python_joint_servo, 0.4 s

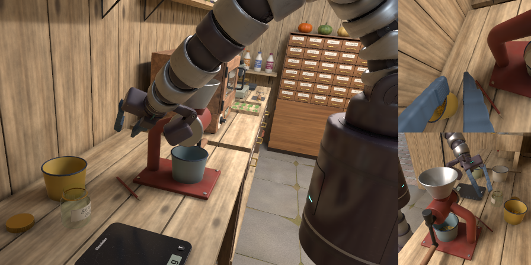R joints 6 15 -37 25 -23 5 -30, 663 -17 201, 59 -49 -64, -80 -47 -37, 33. Torso joints 377. Camera 272 741 522, 23 -91 -35, -96 -27 9
arm.servo_j([0.108, 0.259, -0.650, 0.433, -0.393, 0.096, -0.531])
arm.gripper.move(0.033)
torso.move(0.377)

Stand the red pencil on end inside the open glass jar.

arm.servo_j([0.021, 0.314, -0.646, 0.462, -1.161, 0.123, 0.181])
